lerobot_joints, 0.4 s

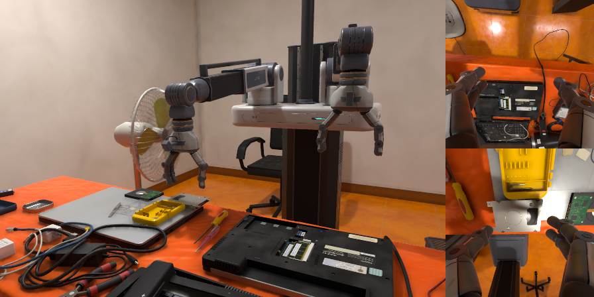R joints -2 84 201 0 -85 90, 666 -144 86, -1 0 -100, 4 -100 0, 86, tips 0 -52 146, 12 51 147, -12 51 147. L joints 12 95 94 1 -94 -100, 556 271 195, 2 -1 -100, -2 100 -1, 110, tips 0 64 146, 12 -62 147, -12 -62 147. Torso joints 635. Camera 1336 378 346, -84 -50 -20, -50 86 -3
{"right_j1.pos": -2.4, "right_j2.pos": 84.1, "right_j3.pos": 201.1, "right_j4.pos": 0.0, "right_j5.pos": -84.6, "right_j6.pos": 89.8, "right_grip.pos": 68, "right_thumb_x.pos": 0.0, "right_thumb_y.pos": -52.3, "right_thumb_z.pos": 145.7, "right_index_x.pos": 11.5, "right_index_y.pos": 51.0, "right_index_z.pos": 146.6, "right_middle_x.pos": -11.5, "right_middle_y.pos": 51.0, "right_middle_z.pos": 146.6, "left_j1.pos": 11.6, "left_j2.pos": 95.1, "left_j3.pos": 94.0, "left_j4.pos": 0.7, "left_j5.pos": -94.3, "left_j6.pos": -100.4, "left_grip.pos": 87, "left_thumb_x.pos": 0.0, "left_thumb_y.pos": 64.4, "left_thumb_z.pos": 145.5, "left_index_x.pos": 11.5, "left_index_y.pos": -62.3, "left_index_z.pos": 147.0, "left_middle_x.pos": -11.5, "left_middle_y.pos": -62.3, "left_middle_z.pos": 147.1, "t1.pos": 635.3}

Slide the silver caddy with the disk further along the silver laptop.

{"right_j1.pos": -2.9, "right_j2.pos": 82.3, "right_j3.pos": 205.5, "right_j4.pos": 0.0, "right_j5.pos": -82.8, "right_j6.pos": 91.6, "right_grip.pos": 68, "right_thumb_x.pos": 0.0, "right_thumb_y.pos": -51.9, "right_thumb_z.pos": 145.1, "right_index_x.pos": 11.5, "right_index_y.pos": 51.3, "right_index_z.pos": 146.6, "right_middle_x.pos": -11.5, "right_middle_y.pos": 51.3, "right_middle_z.pos": 146.6, "left_j1.pos": 14.8, "left_j2.pos": 95.4, "left_j3.pos": 93.1, "left_j4.pos": 0.4, "left_j5.pos": -94.7, "left_j6.pos": -103.6, "left_grip.pos": 87, "left_thumb_x.pos": 0.0, "left_thumb_y.pos": 64.3, "left_thumb_z.pos": 145.4, "left_index_x.pos": 11.5, "left_index_y.pos": -62.4, "left_index_z.pos": 146.9, "left_middle_x.pos": -11.5, "left_middle_y.pos": -62.4, "left_middle_z.pos": 147.0, "t1.pos": 635.3}
